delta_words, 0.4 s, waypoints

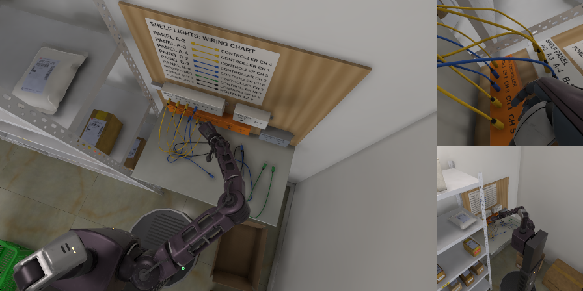R -49 1000 427, 5 85 52, -72 -33 61, 42, tips 13 2 100, 13 75 101, 6 37 62, -8 34 56, -18 33 50. Base. Camera 1977, 1 94 33, 100 -1 0

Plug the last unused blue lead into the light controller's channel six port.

R right 33 down 3 near 27 tipnear 9 cw 22 tipleft 11 close 24t501517490i501483490m500500499r500500500l500500500 B500500500
